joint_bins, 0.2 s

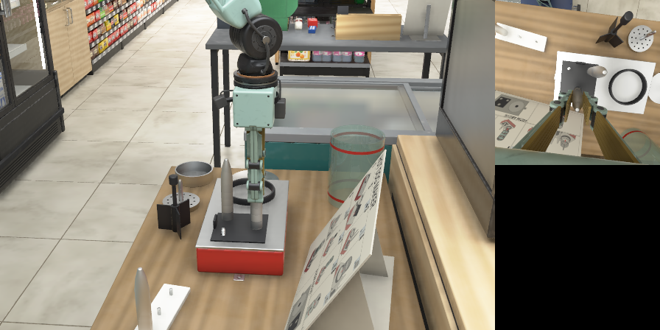R joints 64 40 105 0 35 28, 365 -684 172, 0 0 -100, 100 -4 0, 26. Torso joints 151. Camera -834 -767 774, 91 8 -41, 8 -100 -1

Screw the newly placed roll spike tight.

127 128 128 125 128 193 0 128
